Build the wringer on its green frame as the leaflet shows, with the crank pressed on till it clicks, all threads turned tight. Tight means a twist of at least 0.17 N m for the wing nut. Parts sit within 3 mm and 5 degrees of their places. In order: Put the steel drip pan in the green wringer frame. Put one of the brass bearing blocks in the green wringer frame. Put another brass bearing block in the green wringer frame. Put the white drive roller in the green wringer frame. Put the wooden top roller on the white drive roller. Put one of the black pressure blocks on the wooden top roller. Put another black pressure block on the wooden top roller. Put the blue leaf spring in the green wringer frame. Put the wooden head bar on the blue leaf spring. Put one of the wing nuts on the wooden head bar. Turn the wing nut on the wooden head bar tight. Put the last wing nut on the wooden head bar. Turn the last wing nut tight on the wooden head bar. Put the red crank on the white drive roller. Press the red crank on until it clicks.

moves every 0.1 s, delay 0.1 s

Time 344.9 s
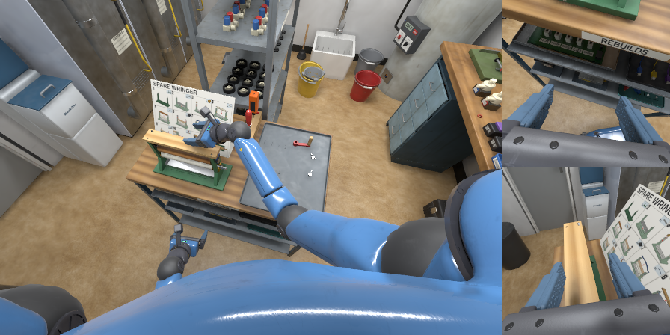C559 R447655378415535540540491591066e534646284 L440718301502574567599507489094e454641191

R555506507511521525500
R555508507508525520500
R555510506506528515500
R559513506503532510500
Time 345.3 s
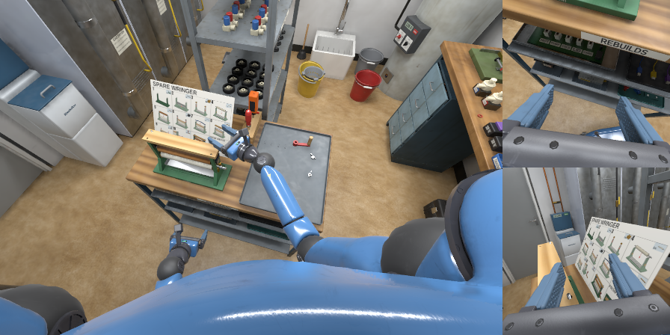C559 R468657380426505567567496574066e543651270 L440718301502574567599507489094e454641191

R563515505500534506500
R559515503498531503500
R552515501496528501500
R550515501494527500500
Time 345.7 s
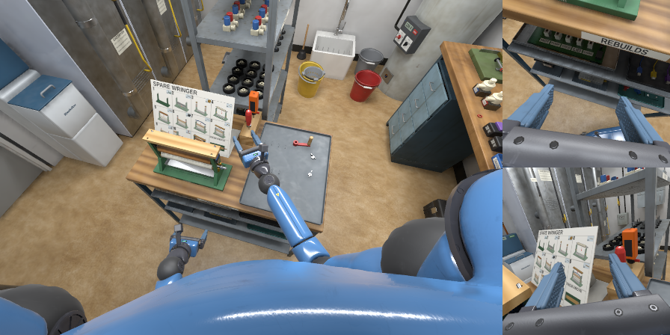C559 R496663382469501595595503531066e550653255 L440718301502574567599507489094e454641191

R552518500489527500500
R554520498485528501500
R557524496479528501500
R559527494473527502500
